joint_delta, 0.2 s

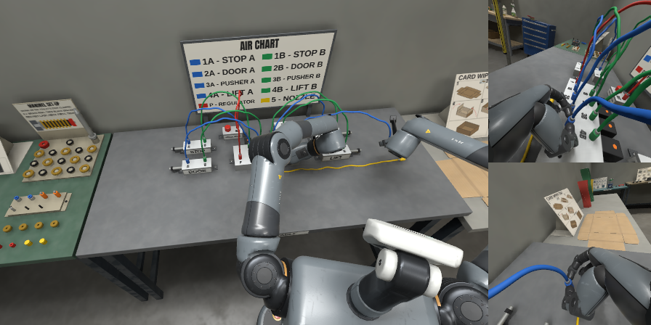R joints 114 67 -110 94 -109 63 -34, 684 -206 105, 59 31 -74, 30 -94 -16, 2, tips 17 33 108, 25 57 109, 6 45 63, -14 43 56. L joints 117 31 -125 69 -83 99 18, 623 192 61, 59 46 -66, 69 -71 12, 2, tips 18 -33 108, 25 -57 108, 6 -46 63, -14 -43 55. Torso joints 518. Base. Camera -102 198 854, 62 13 -77, 18 -98 -3

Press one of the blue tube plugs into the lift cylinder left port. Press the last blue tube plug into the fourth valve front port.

R500500500500500500500498t503510496i499489492m500499499r500500499 L496497500497500498502498t503490496i499511492m500500500r500500500 B500500500
